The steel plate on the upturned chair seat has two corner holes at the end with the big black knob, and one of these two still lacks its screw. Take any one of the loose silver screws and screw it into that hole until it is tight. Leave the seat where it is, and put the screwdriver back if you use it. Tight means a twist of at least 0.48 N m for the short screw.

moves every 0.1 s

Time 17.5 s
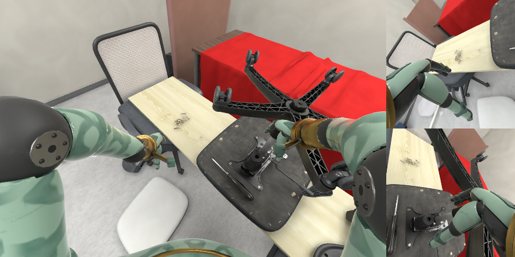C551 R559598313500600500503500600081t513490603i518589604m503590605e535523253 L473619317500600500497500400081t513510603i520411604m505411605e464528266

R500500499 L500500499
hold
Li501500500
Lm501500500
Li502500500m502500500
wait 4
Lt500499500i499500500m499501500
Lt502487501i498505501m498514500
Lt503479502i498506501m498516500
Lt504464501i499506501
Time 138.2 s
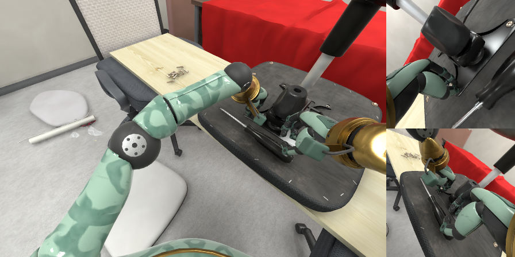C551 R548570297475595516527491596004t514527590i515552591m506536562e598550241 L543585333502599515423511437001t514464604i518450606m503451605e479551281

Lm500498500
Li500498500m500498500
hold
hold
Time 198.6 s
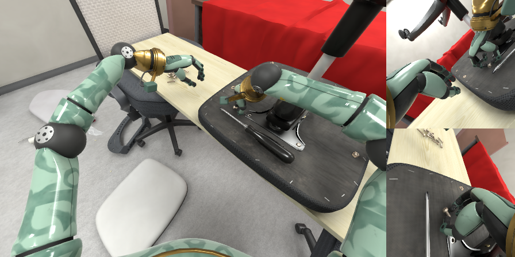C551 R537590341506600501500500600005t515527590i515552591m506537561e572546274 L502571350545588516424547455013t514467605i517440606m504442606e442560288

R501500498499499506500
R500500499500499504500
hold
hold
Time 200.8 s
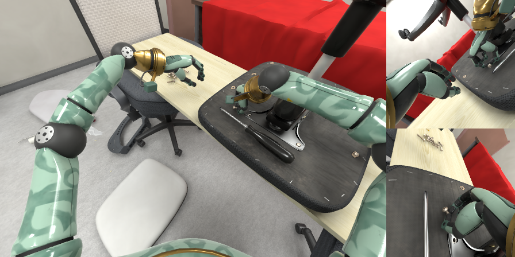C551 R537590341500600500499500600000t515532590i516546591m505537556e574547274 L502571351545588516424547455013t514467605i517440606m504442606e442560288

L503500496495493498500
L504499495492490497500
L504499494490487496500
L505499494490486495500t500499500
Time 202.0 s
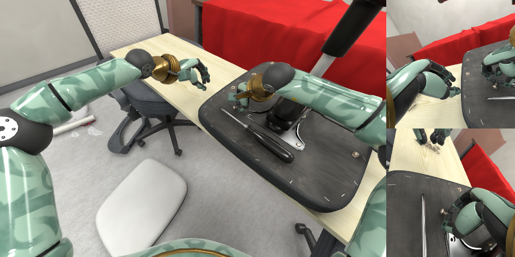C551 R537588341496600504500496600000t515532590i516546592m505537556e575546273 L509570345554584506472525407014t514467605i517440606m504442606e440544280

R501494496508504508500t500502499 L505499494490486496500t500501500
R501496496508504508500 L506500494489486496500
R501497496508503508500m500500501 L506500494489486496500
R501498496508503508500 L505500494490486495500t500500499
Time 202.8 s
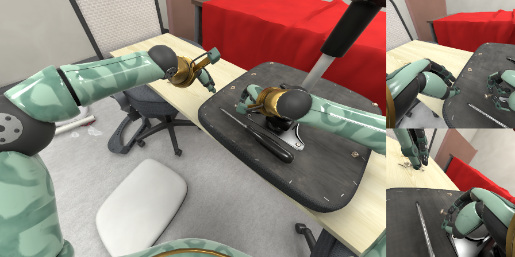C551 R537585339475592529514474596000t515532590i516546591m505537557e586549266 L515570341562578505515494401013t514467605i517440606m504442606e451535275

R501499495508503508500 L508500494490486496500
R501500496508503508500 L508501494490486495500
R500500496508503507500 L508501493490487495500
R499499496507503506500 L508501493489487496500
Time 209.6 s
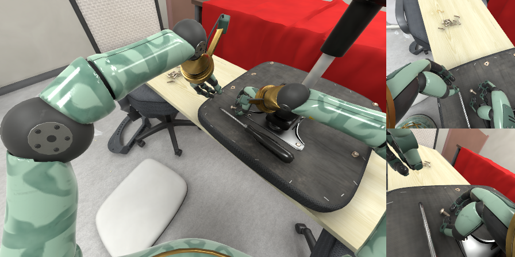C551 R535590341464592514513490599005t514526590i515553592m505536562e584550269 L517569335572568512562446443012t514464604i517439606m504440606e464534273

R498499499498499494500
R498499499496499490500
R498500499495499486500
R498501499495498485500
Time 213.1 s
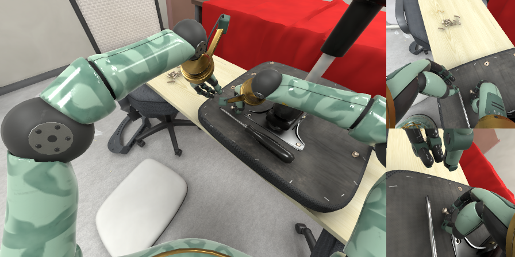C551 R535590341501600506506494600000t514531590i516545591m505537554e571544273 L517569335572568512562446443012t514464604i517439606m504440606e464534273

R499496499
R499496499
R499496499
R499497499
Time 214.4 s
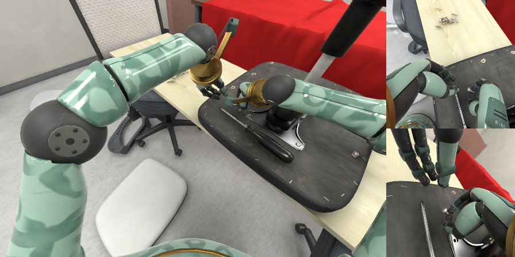C551 R535586340488598518510483598000t514531590i516545591m505537554e577543269 L522570335572568513562446443012t514464604i517439606m504440606e468535273

R502498495508503510500 L509504497
R502499495508502509500 L509504498
R502499495509502509500 L509504498
R502499495509502509500 L509504498
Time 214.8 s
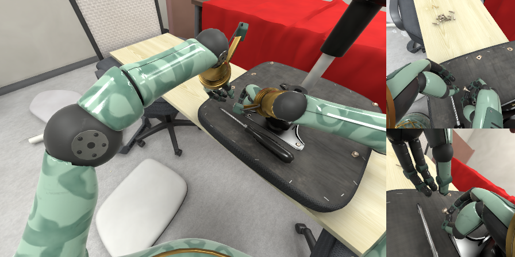C551 R536585339477593530517474595000t514531590i516545592m505537554e584546265 L526572335572568512562446443012t514464604i517439606m504440606e471537274

R502499495509502509500 L509505498
R502499495508503509500 L508505499
R501499495507502508500 L506505499
R501499496506501506500 L504504498
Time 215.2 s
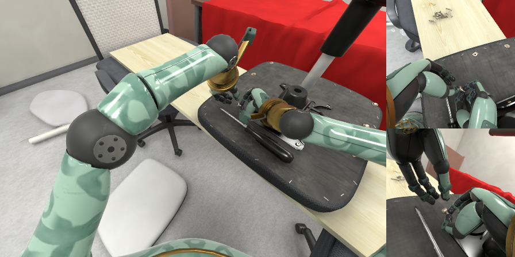C551 R537584338464583543525464590000t514531590i516545592m505537554e589551262 L530574335572568512562446443012t514464604i517439606m504440606e475539274

R500500498504501504500t501504499i501496498m500501499 L502503499
R500500498502501503500 L501502499
L500501498501500500500
R499499499501500500500
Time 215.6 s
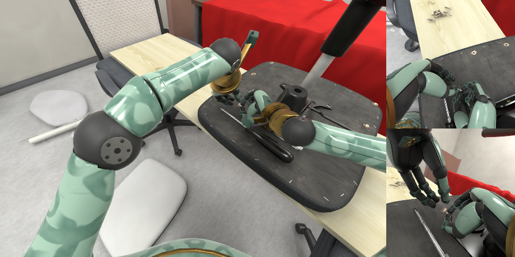C551 R537584337461579547528462588000t515532590i516545592m505538553e591553262 L531575335572568513562446443012t514464604i517439606m504440606e476540274

hold
R499500499
L499501499499500499500
L499502499498501497500
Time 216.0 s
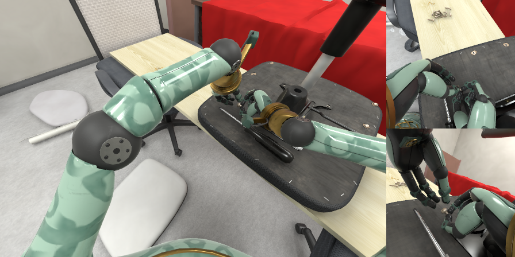C551 R537584337461579548528461588000t515532590i516545592m505538553e591553262 L532575335572568513561446443012t514464604i517439606m504440606e476540275

L499503499497503494500
L498505499496504492500
L499506499495504491500
L501504499496503494500
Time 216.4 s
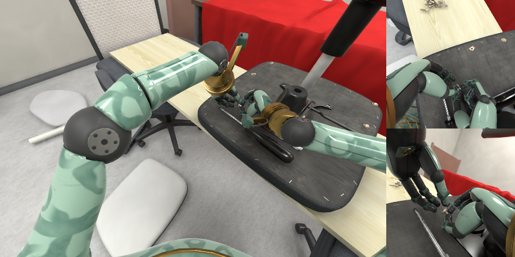C551 R537584337461579547528461588000t515532590i516545592m505538553e591553262 L532577335580560505552436443012t514464604i517439606m504440606e471541277

L501503499498502497500
L502503498
L501502498
hold
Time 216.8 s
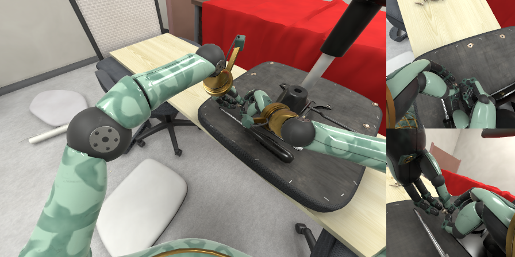C551 R537584337461579547528461588000t515532590i516545592m505538553e591553262 L533578335581558502549433444012t514464604i517439606m504440606e471542278

L499500499
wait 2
L500501498
hold
L501501498
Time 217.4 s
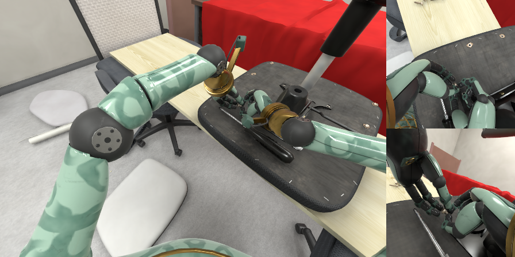C551 R537584337461579547528461588000t515532590i516545592m505538553e591553262 L534578335581558502549433444012t514464604i517439606m504440606e472542278

L502502498
L502502499
L501502499
L501502498
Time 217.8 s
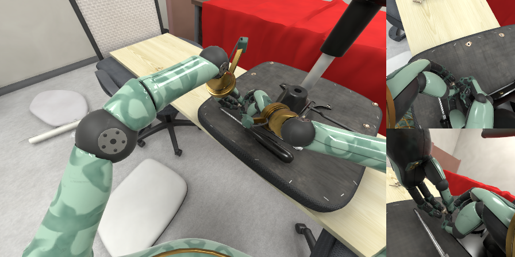C551 R537584337461579547528461588000t515532590i516545592m505538553e591553262 L535579335581558502549433444012t514464604i517439606m504440606e473543278

hold
hold
hold
L498501499
L498501500
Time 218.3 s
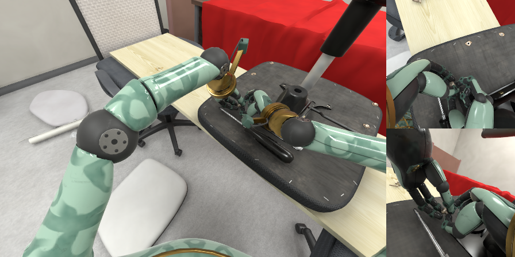C551 R537584337461579547528461588000t515532590i516545592m505538553e591553262 L535579335581558502549433444012t514464604i517439606m504440606e473543278

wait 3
Li501502501m500502501
hold
Li501502500
Li500503500m500503500
Li500503500
Lm500503499
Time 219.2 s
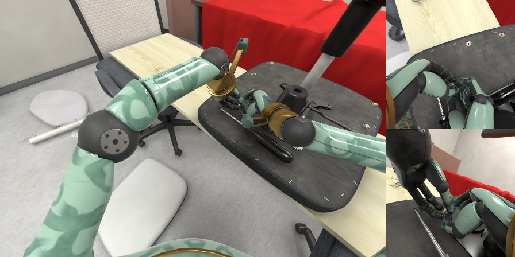C551 R537584337461579547528461588000t515532590i516545592m505538553e591553262 L535579335581558502549433444009t514464604i518442606m504444606e473544279

Li500503499m500503499
Li500504499m500503499
hold
Lm500503500
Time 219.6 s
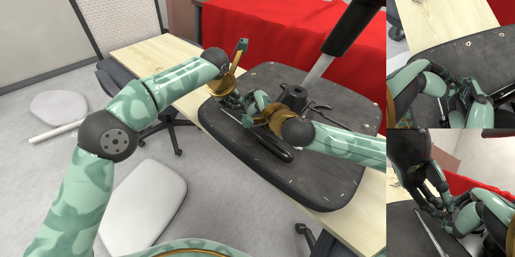C551 R537584337461579547528461588000t515532590i516545592m505538553e591553262 L535579335581558502549433444006t514464604i518445606m504446606e473544279

Li499502500
hold
Rt500503499i500497498 Li500503500m499503499
Rt500501500i500499500 Lt499501500m499504499
Rt500499500i500501500 Lt499502500i500503499
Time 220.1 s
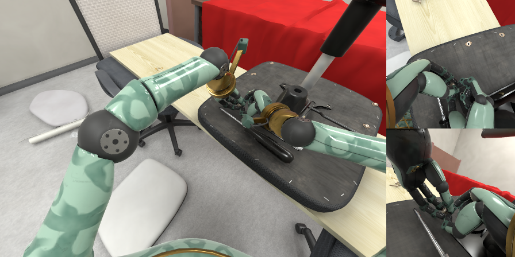C551 R537584337461579547528461588000t515532590i516545592m505538553e591553261 L535579335581558502549433444004t514464604i518446606m503448606e473544279

Rt500498500i500502500 Lt498502500m500502499
Rt500496500i500504500 Lm501500499
Rt501495500i500505500 Lt500498500m501499500
Ri500505500 Lt501498499
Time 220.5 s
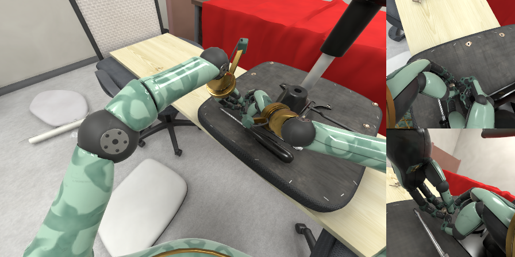C551 R537584337461579547528461588002t514528590i516548591m505538553e591553261 L535579335581558502549433444005t512466604i518448605m503449605e473544279

Rt501496500i500504500
Lt501498499
Rt501497500 Lt501497499i500502500
Ri500499500 Lt501496499
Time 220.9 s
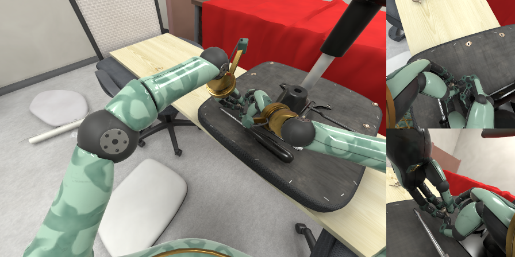C551 R537584337461579547528461588007t515525590i516551591m505538553e591553262 L535579335581558502549433444003t513464603i518448605m503449605e473544279

Lt501496499
Lt500499500
Rt500501501 Lt500501501i499500500
Lt499504501i500499500
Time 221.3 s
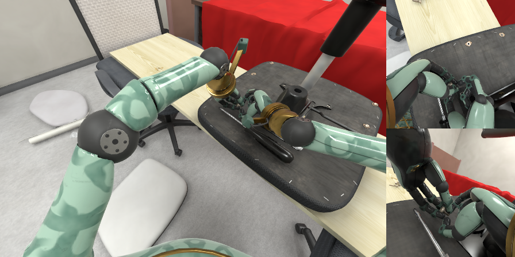C551 R537584337461579547528461588008t515524590i516551591m505538553e591553262 L535579335581558502549433444001t514462603i518449605m503449605e473544279

Lt500503501
Rt500501500 Lt500501500
hold
Rt501502499
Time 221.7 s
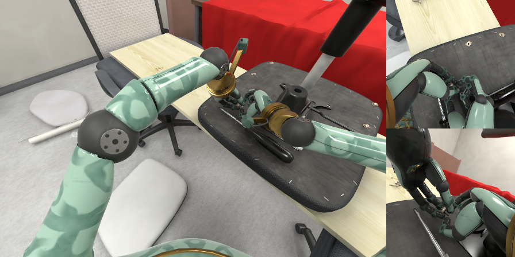C551 R537584337461579547528461588007t514525591i516551592m505538553e591553262 L535579335581558502549433444003t514464604i518449605m504448606e473544279

hold
hold
hold
L499501498
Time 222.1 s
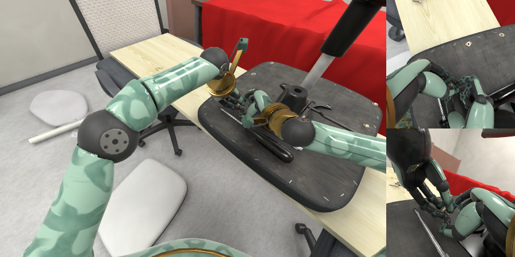C551 R537584337461579547528461588006t515525590i516551592m505538553e591553262 L535579335581558502549433444003t514464604i518449605m504449605e473544279

L498501498
Ri499499501 L497500498
Rt501502500i499500500 L497499498
Rt500501500 L496498498
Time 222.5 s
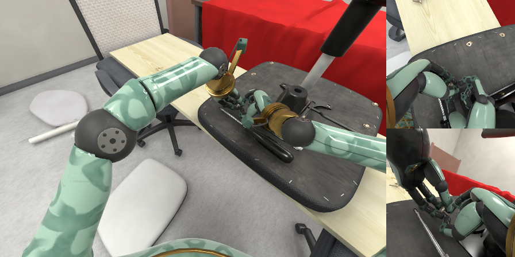C551 R537584337461579547528461588005t515526590i515550592m505538553e591553262 L535579335581558502549433444003t514464604i518448605m504449605e472543279

R501498498499502499500i500502499m500500501 L495497499
R503494495498504496500i500502500m500499505 L495498499
R504491492497506493500m500500505 L496499498
R503490489496509491500m500500505
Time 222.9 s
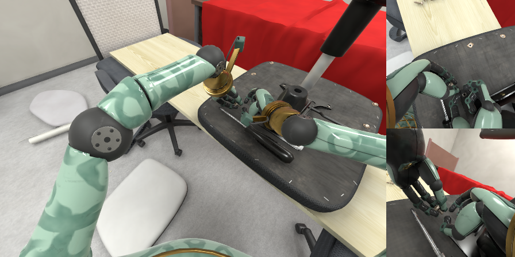C551 R538582336466581547530462587005t515527590i515552591m505537556e590550261 L533578335581558502549433444003t514464604i518448605m504449605e471542278

R502489486495511489500m500500505
R502488484494511488500 L499500499
R505488480493505492500 L499500499501502500500
R510489474492496499500 L499500498503505502500
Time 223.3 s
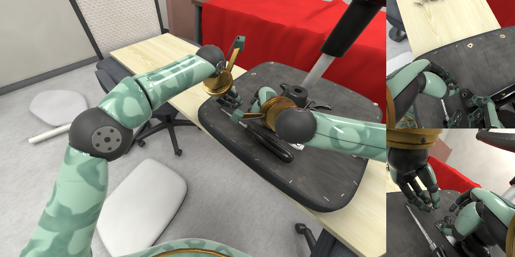C551 R541577328487590543536464586005t515527590i515552592m505537561e586542259 L533578335581558501548434443003t514464604i518448605m504449605e472543278

R512490472492490505500m500500501 L500499498505508504500
R512491472492487507500 L500499498507512505500
R511493474492486507500 L499499499508514505500
R510495477492485507500 L498499499508515505500
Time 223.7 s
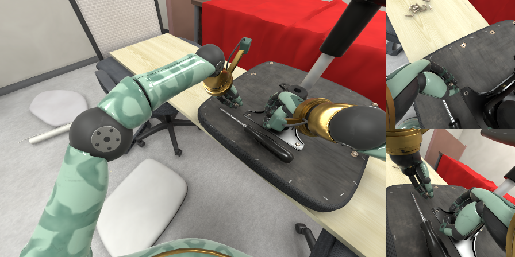C551 R546573316473592528523478595005t515527590i515552592m505537562e596549247 L533578335576564494542443429003t514464604i518448605m504449605e471543279

R510497479492486508500 L499499499508515506500
R511500481492486508500 L499499499509514506500
R511503482493486507500 L500499498509514506500
R511505484493486507500 L499499498508515506500
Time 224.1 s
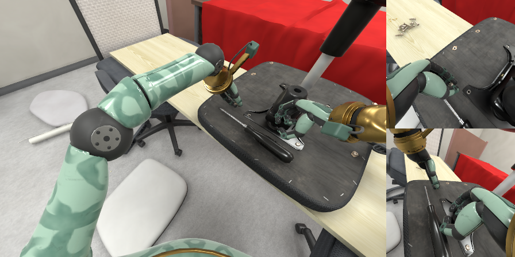C551 R551573307458590510503490599005t515527590i515552592m505537562e602559241 L533578335568572486529457415003t514464604i518448605m504449605e471543279

R510505486493488507500 L499499498508515506500
R508504488494490505500 L499499498508514505500e500506504
R505502491496492503500 L500500497508514505500
R503501494497495503500 L500500498508515506500
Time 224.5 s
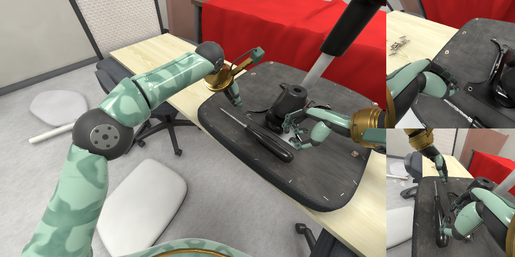C551 R554575302450587496489498599005t515527590i515552592m505537562e603565239 L533578334559579482514468406003t514464604i518448605m504449605e470544280

R502501496498497502500 L500499498508515506500
L500500497509515506500
L500500497509514505500
L500500497508514505500
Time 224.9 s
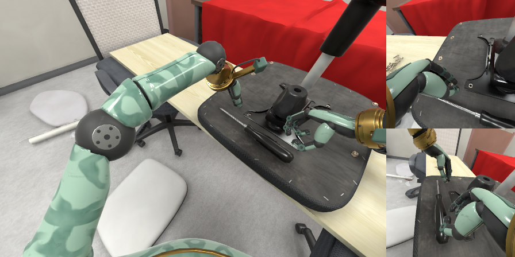C551 R555575301448585492485500599005t515527590i515552592m505537562e604565238 L533578334545587481492482402003t514464604i518448605m504449605e471545280

L500500497508515506500
R499500499 L500500497508515506500
L500501497508514506500
L500501497508514505500
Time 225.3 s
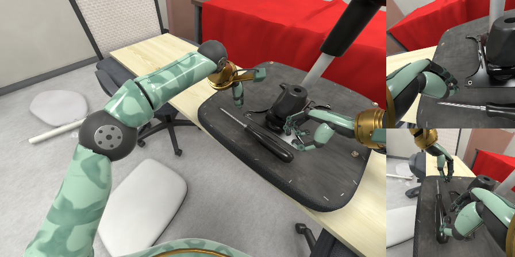C551 R555575301448585492485500599005t515527590i515552592m505537562e604565238 L533578333534592482474491404003t514464604i518448605m504449605e472546281

L501501497508515505500
L501501497509515506500
L500502496509514506500
L500502496508514506500
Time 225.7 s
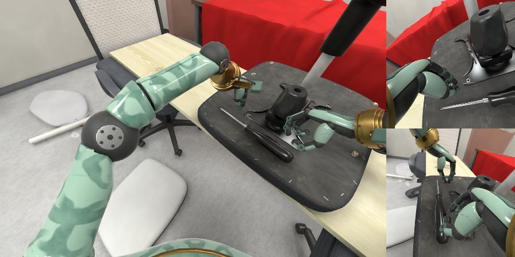C551 R555575301448585492485500599005t515527590i515552592m505537562e604565238 L534579333520597489451501413003t514464604i518448605m504449605e472546281

L500501496508515506500
L501501496508515506500
L500501497507513505500
L500502497506511504500
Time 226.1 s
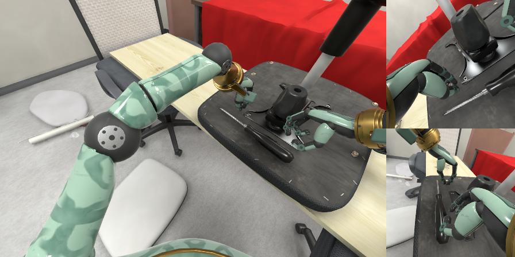C551 R555575301448585492485500599005t515527590i515552592m505537562e604565238 L534579332511599497434505425003t514464604i518448605m504449605e472547281

L499501497505508503500
L499501498503505502500
L499500498502503501500
hold
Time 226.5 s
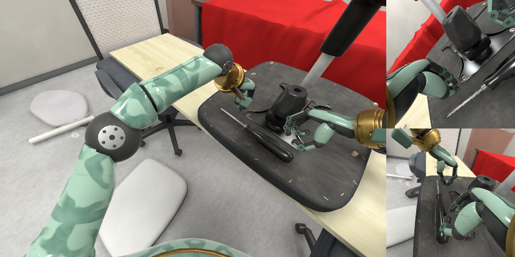C551 R555575301448585492485500599005t515527590i515552592m505537562e604565238 L535580332506600502426506433003t514464604i518448605m504449605e472547281

hold
hold
R499500499 L498501498
R499501499e501499500 Le500502504
Re501497499 Le499499504
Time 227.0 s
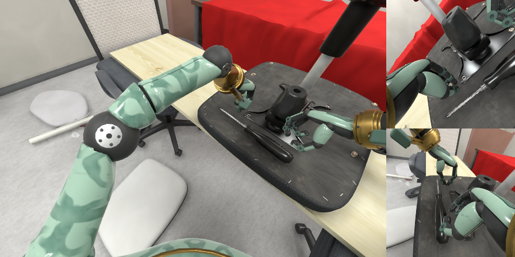C551 R555576301448585492485500599005t515527590i515552592m505537562e604566238 L534581332506600502426506433003t514464604i518448605m504449605e472548282

Re501495499 L499501499e499494504
Re501494498 Le498491504
Re501493497 Le498490504
Re501491497 Le498489504
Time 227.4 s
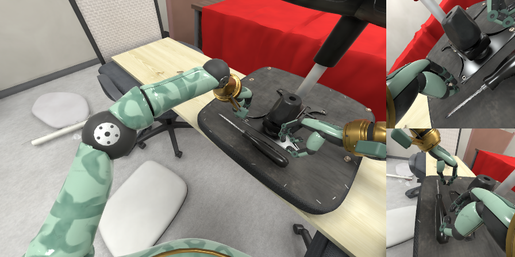C551 R555583301448585492485500599005t515527590i515552592m505537562e604570237 L534587332506600502426506433003t514464604i518448605m504449605e470549283

Re501490497 Le499487504
Re501489496 Le499487504
Re501488496 Le500488504
Re500488497 Le501489504
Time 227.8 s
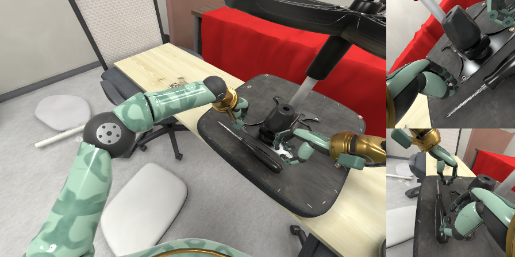C551 R555592301448585492485500599005t515527590i515552592m505537562e605574235 L534596332506600502426506433003t514464604i518448605m504449605e468552284

Re500488497 Le501489503
Re500488498 Le502491503
R499499499e500489498 Le502493503
Re500491499 L499499498e502495502
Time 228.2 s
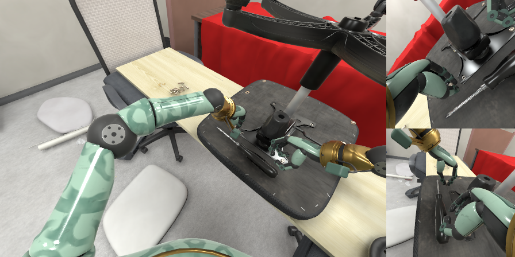C551 R555599301448585492485500599005t515527590i515552592m505537562e605577233 L534603332506600502426506433003t514464604i518448605m504449605e468554286

Re500493500 Le502497501
R499499499
hold
hold
hold
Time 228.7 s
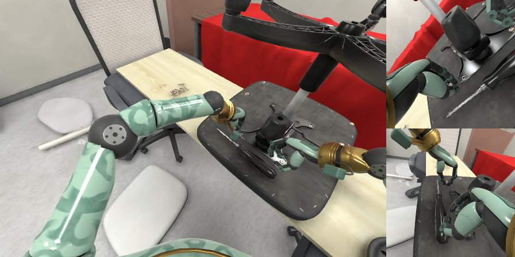C551 R555600301448585492485500599005t515527590i515552592m505537562e605576233 L534605332506600502426506433003t514464604i518448605m504449605e468553286

L501499499500500501500
L504500499500500502500
L508501499501500503500
L510501499502500503500
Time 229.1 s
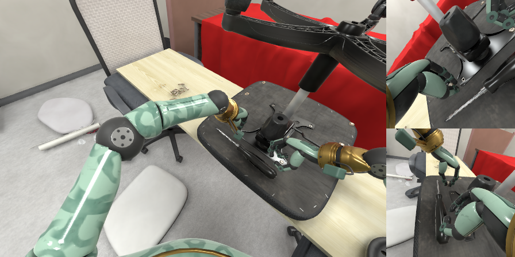C551 R555600301449585492485500599005t515527590i515552592m505537562e605576233 L537605332503600502426504433003t514464604i518448605m504449605e472555285

L510501499502500504500
L509502499502500504500
L509503498501500503500
L508504498501500503500
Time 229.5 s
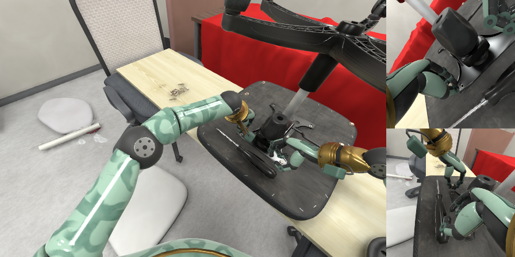C551 R555600301449585492485500599005t515527590i515552592m505537562e605576233 L541606332498600505425501433003t514464604i518448605m504449605e479558283

L504505498
L500506499
L498505499
L498503498
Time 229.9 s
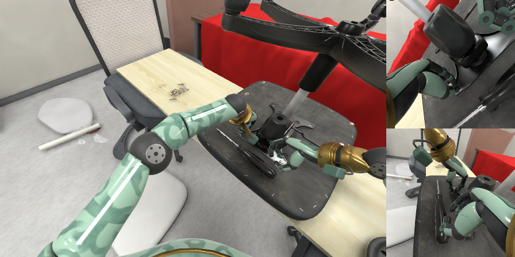C551 R555600301449585492485500599005t515527590i515552592m505537562e605576233 L543608333496600505425500433003t514464604i518448605m504449605e482561283

hold
hold
hold
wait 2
L497499497
